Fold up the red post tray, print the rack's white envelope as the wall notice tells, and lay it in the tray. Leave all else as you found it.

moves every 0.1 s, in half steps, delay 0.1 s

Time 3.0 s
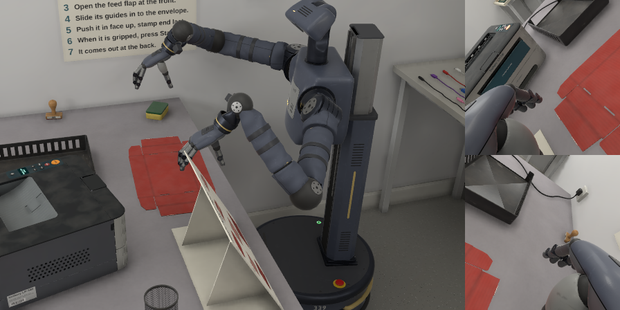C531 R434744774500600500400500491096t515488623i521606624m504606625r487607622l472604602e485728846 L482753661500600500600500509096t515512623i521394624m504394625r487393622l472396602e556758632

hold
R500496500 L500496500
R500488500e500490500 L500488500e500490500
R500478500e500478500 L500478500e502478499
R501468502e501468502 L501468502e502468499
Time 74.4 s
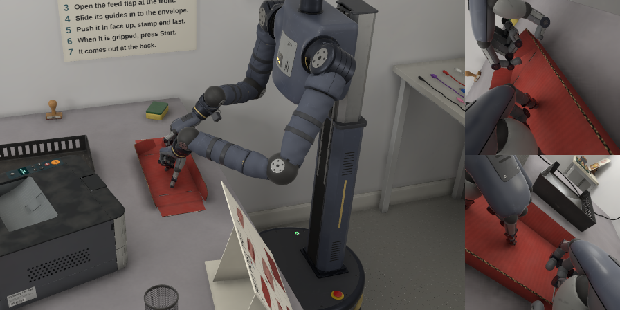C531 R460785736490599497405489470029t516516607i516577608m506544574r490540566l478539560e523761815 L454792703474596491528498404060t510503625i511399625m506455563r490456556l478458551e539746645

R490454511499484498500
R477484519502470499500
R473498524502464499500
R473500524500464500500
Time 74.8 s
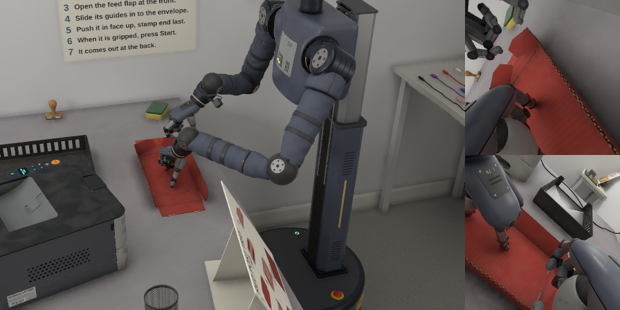C531 R458777739490599496411490456029t516516607i516578608m506544574r490540566l478539560e518758820 L454792703474596491528498404060t510503625i511399625m506455563r490456556l478458551e539746645

R474502523499464498500
R473500524499462498500
R473500524499462498500
R473500524499464498500
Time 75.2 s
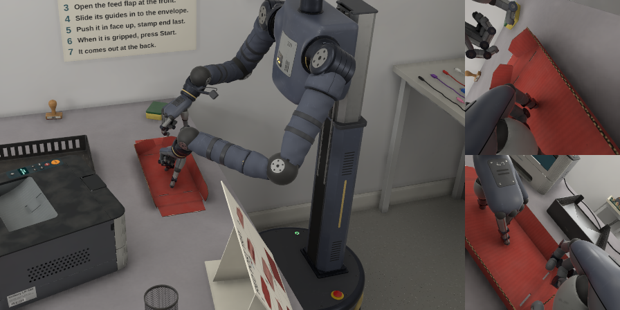C531 R454776745492599493427490433029t516516607i516578608m506544574r490540566l478539560e511750833 L454792703474596491528498404060t510503625i511399625m506455563r490456556l478458551e539746645

R473502524500464500500
R473500524500464500500
R473500524499464498500
R474500523499462498500
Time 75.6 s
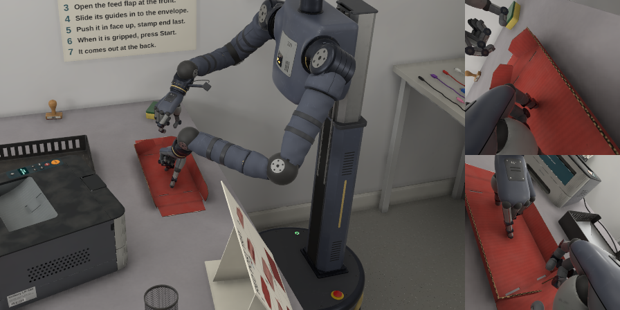C531 R448776751495599491451490413029t516516607i516578608m506544574r490540566l478539560e502736844 L454792703474596491528498404060t510503625i511399625m506455563r490456556l478458551e539746645

R474500523499462498500
R473500524499464498500
R473502524499464498500
R473500521500462500500
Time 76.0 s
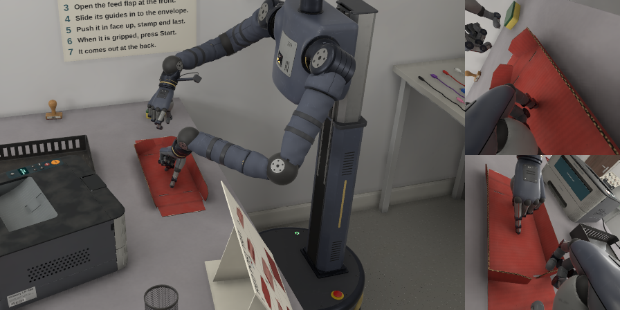C531 R444775756497599490474489404029t516516607i516578608m506544574r490540566l478539560e498731846 L454792703474596491528498404060t510503625i511399625m506455563r490456556l478458551e539746645

R473500521500462500500
R474500523499462498500
R474500523499464498500
R473502521502464499500
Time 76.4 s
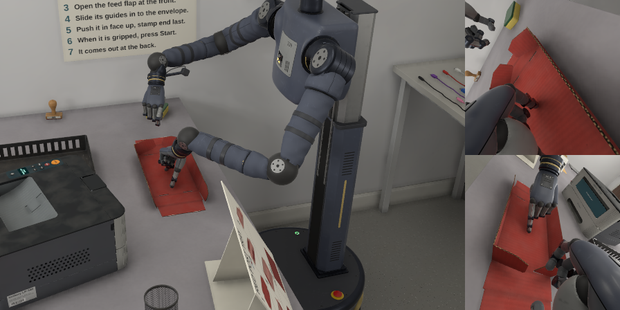C531 R438774761501599489506489401029t516516607i516578608m506544574r490540566l478539560e491729843 L454792703474596491528498404060t510503625i511399625m506455563r490456556l478458551e539746645

R473512521503464501500
R475526520500466500500
R482550513500478500500
R490568504502490499500
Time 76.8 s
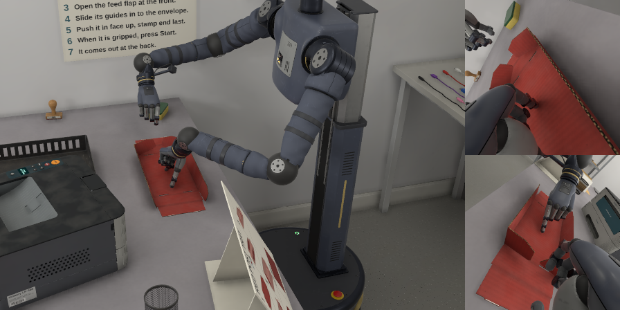C531 R434780766503599489528489405029t516516607i516578608m506544574r490540566l478539560e486730836 L454792703474596491528498404060t510503625i511399625m506455563r490456556l478458551e539746645

R496566500
R496550500
R497528499
hold
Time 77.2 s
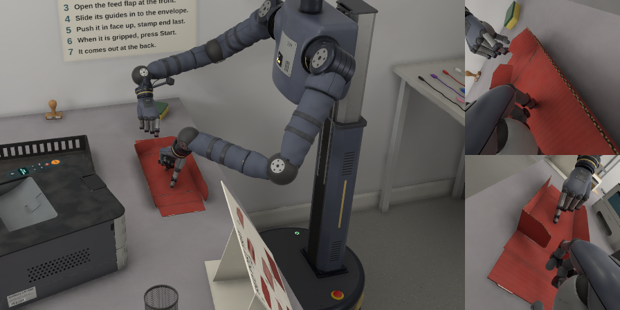C531 R434790766503599490530489405029t516516607i516578608m506544574r490540566l478539560e487733833 L454792703474596491528498404060t510503625i511399625m506455563r490456556l478458551e539746645

hold
hold
R494504499
R493506500
R493516497
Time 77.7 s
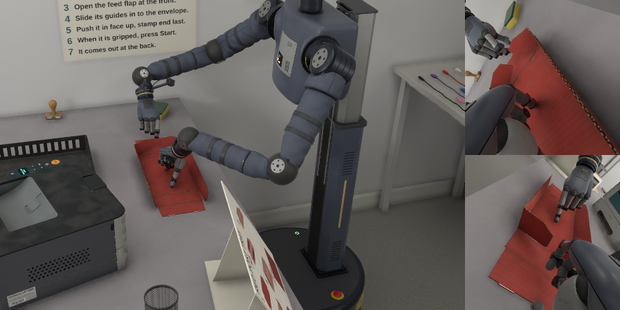C531 R434790766503599490530490405029t516516607i516578608m506544574r490540566l478539560e487733833 L454792703474596491528498404060t510503625i511399625m506455563r490456556l478458551e539746645

R497528495
R499530494
R498524497
R497516495
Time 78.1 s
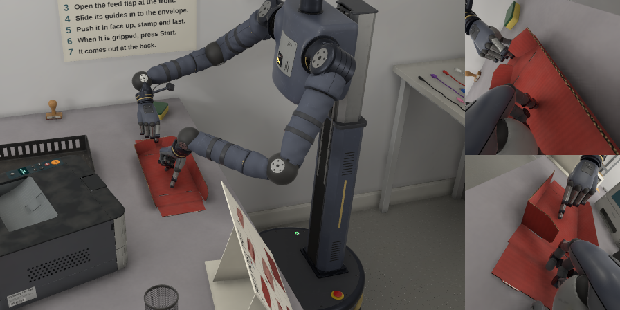C531 R434795765503599490530489405029t516516607i516578608m506544574r490540566l478539560e487735831 L454792703474596491528498404060t510503625i511399625m506455563r490456556l478458551e539746645

R497512492
R500510488
R502510485
R501508483
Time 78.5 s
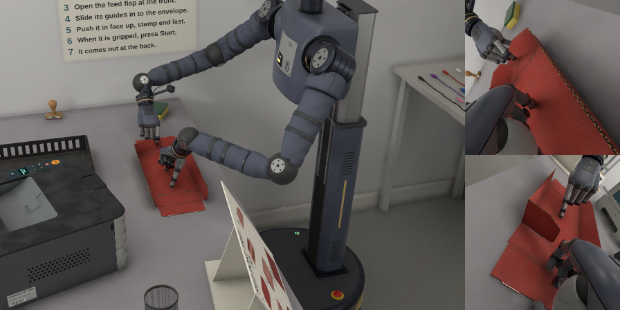C531 R434796764503600490529490405029t516516607i516578608m506544574r490540566l478539560e487736830 L454792703474596491528498404060t510503625i511399625m506455563r490456556l478458551e539746645

R501508483
R502508485
R503508486
Rt499503499
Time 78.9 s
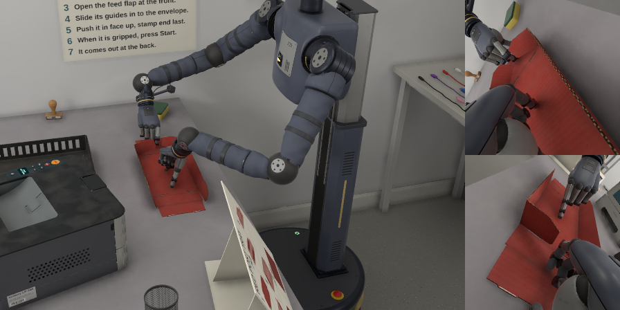C531 R434796763502600491529491405032t516514607i516578608m506544574r490540566l478539560e487736830 L454792703474596491528499404060t510503625i511400625m506455563r490456556l478458551e539746645

R503506489t499504499
Rt499505499
R501504487
R501502487t500506498
R501500487
R501498487
R502494485t499507497
R502492485
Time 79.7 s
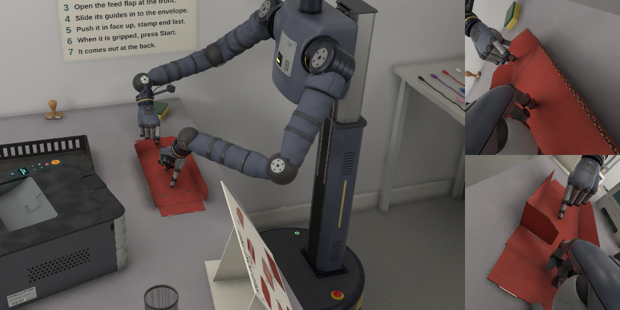C531 R434795763503600491529490405031t516514608i516578608m506544574r490540566l478539560e487736830 L454792703474596491528499404060t510503625i511400625m506455563r490456556l478458551e539746645

R502490485t499507496
R503494482
Rt499507496
Rt499507495
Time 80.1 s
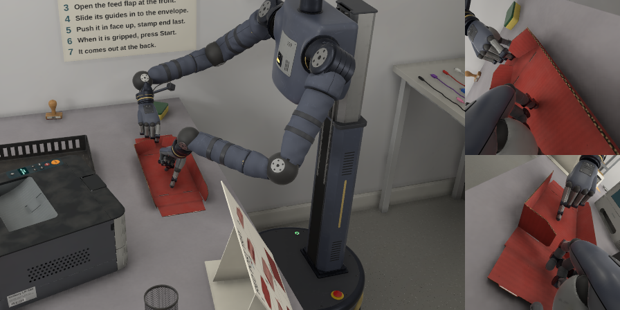C531 R434793763503600491529490405030t516516608i516578608m506544574r490540566l478539560e487735830 L454792703474596491528499404060t510503625i511401625m506455563r490456556l478458551e539746645

hold
hold
R503494482 Lt505492501i504508502
R503488479
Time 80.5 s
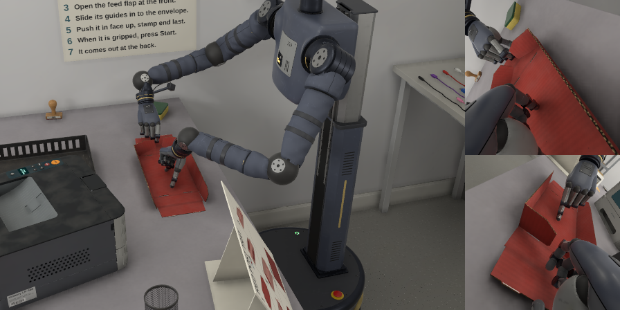C531 R434793763503600491529490405028t516518606i516578608m506544574r490540566l478539560e487735831 L454792703474596491528499404059t510503625i511402626m506455563r490456556l478458551e539746644

R506486472
R507486470t499503498 Lt504495501i504506502
R508488464 Lt504498501i504504501r499501500
R508492464t500501498 Lt504500501i504502501m500500502r500501502l501500501
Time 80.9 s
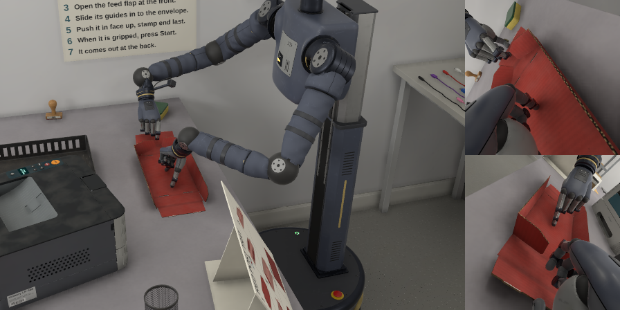C531 R435788760502600490529490405026t516519605i516578608m506544574r490540566l478539560e486734831 L454792703473596491528499404058t511502625i511402625m506455563r490456556l478458551e539746644

R508498464 Lt504501501i504500501m500501503r500501503l501501502
R507504465t500500499 Lt504502500i504500501m500501504r500501503l501501503
R508510467t499498500 Lt504503499i504499500m500501504r500501503l501501503
R505506471t499496501 Lt504499500i504503501r500501503
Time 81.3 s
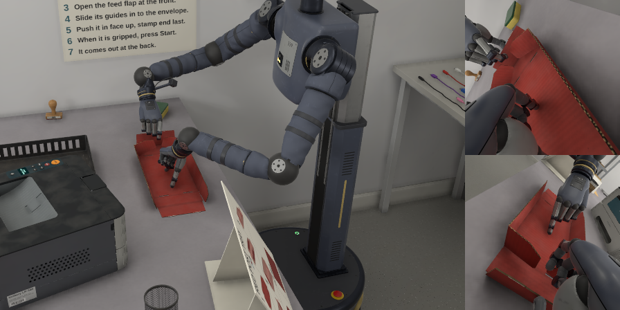C531 R438786753503599490530490405025t516521605i516578608m506544574r490540566l478539560e485735828 L454792703474596491528498404057t510502625i511402625m506456567r490458560l479460554e539746645

R503500475t499496500 Lt504495501i504507502m500499500r500500499l500500499
R503502475t500497500 Lt504497501i504504501m500500497
R503506475t500497500 Lt504498501i504502501m500500497
R501508476 Lt504500501i504500501m500500499
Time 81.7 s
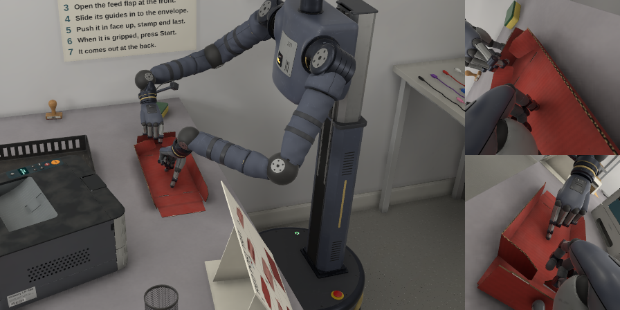C531 R439786749503599490530490405028t515517606i516578608m506544574r490540566l478539560e485736827 L454792703474596491528498404058t511503625i511403626m506456566r490458559l478460554e539746645

R499508484 Lt504500500m500500502r500500501l500500501
R497504492 Lt504500500
R498494497e496492505 Lt504496501i504505502m500500501
R498482497t500500499 Lt504497501i504504502m500500499r500500499l501500499
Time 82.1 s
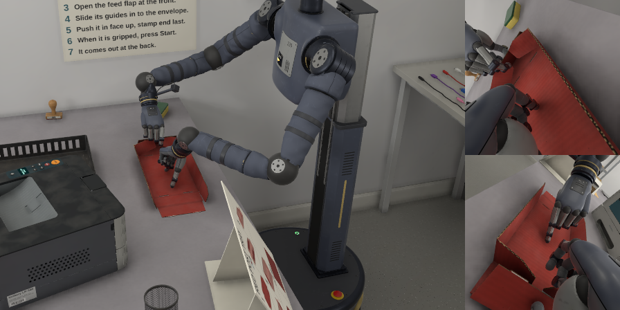C531 R440786746503599490530490405030t516516607i516578608m506544574r490540566l478539560e485737825 L454792703474596491528498404058t511502625i511402625m506456567r490458560l478460554e539746645

R494474501 Lt504499501i504502501
R491472508
R488468522 Lt504500500
R484472538 Lt504497501i504504502
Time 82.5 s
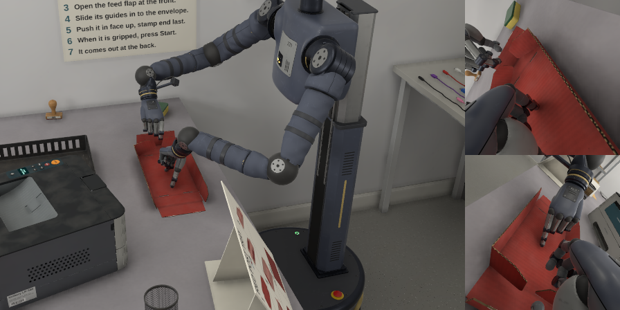C531 R439780747503599490530490405029t516517607i516578608m506544574r490540566l478539560e484734827 L454792703474596491528498404058t511502625i511403625m506456566r490459559l479460553e539746645

R479494558507500500500 Lt504494501i504507502m500499499r500499499l500499499
R478520566514500503500t501500500 Lt504495501i504506502m500499498r500499498
R481538552514500503500 Lt504496501i504506502m500499498l500499498
R488548529511500503500 Lt504497501i504505502m500500498
